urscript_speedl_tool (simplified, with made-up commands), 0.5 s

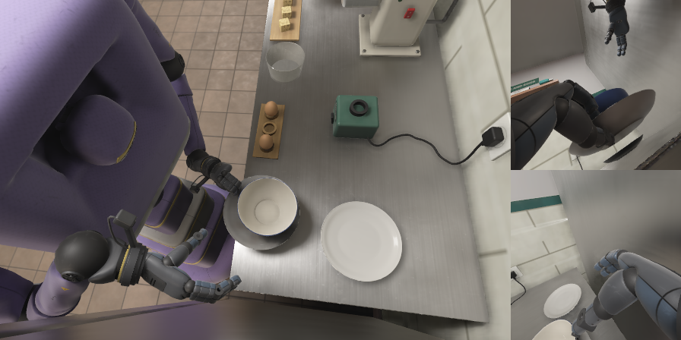R -117 497 50, 68 59 43, 57 -5 -82, 83, tips 17 -11 104, 26 92 107, 7 92 107. L -105 712 239, 78 24 -58, -19 97 14, 1, tips 19 -9 107, 26 -25 81, 7 -25 81. Camera 1681, -9 92 39, 100 10 0

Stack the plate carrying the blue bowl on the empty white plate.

right: speedl(in_tool([0.000, 0.001, 0.001, 0.00, 0.00, 0.00]), a=5)
right: rq_move(0)
right: set_thumb([0.000, 0.000, 0.000])
right: set_index([0.000, 0.000, 0.000])
right: set_middle([0.000, 0.000, 0.000])
left: speedl(in_tool([-0.083, -0.083, 0.160, -0.04, -0.16, -0.05]), a=5)
left: rq_move(255)
left: set_thumb([0.000, 0.000, 0.000])
left: set_index([0.000, 0.000, 0.000])
left: set_middle([0.000, 0.000, 0.000])
